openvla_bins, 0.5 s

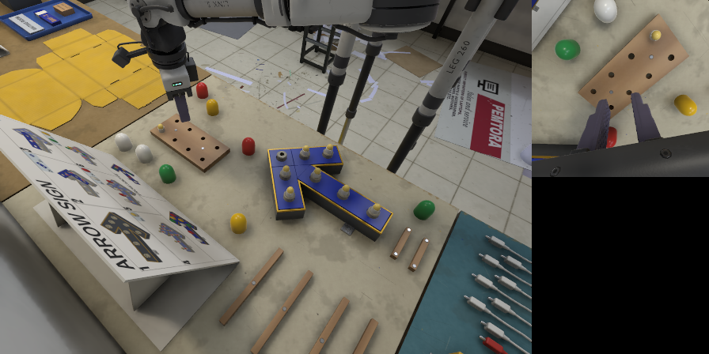R -184 -147 637, -3 60 80, -36 -75 55, 27. Base. Camera 548, 4 -60 -80

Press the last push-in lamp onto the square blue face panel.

67 124 174 128 128 128 64 128 128 128
